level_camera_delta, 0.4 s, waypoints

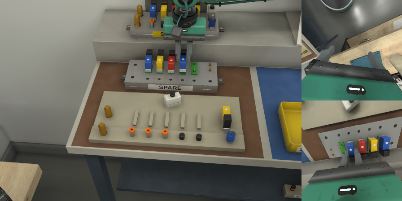R 67 577 733, 0 100 0, -99 0 12, 17. L -243 416 134, 0 100 0, -66 0 -75, 110. Base. Camera 636, -4 72 70, 100 5 0

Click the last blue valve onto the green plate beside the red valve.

R500514500500499499483 L500500501 B500500501
